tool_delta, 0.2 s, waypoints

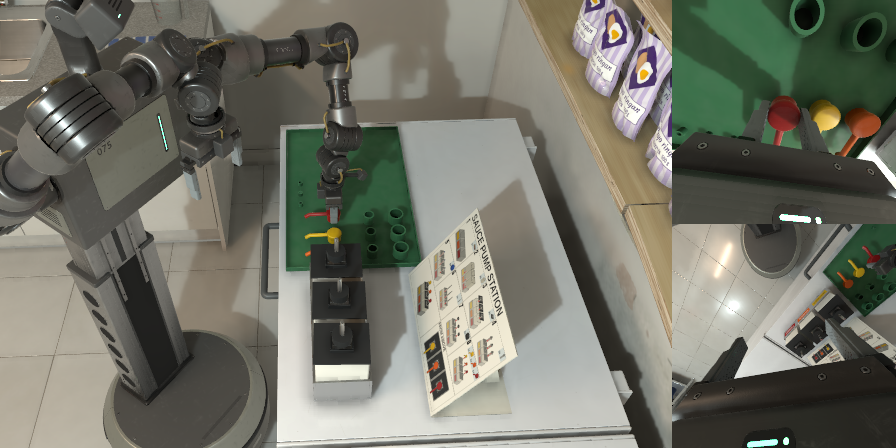R -235 892 944, 0 100 0, 58 0 82, 110. L -5 1387 1309, 1 100 0, 5 0 -100, 40. Base. Camera 1434, 0 74 67, 100 0 0

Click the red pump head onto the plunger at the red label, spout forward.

R501500500 L499529457500500500490 B500500500
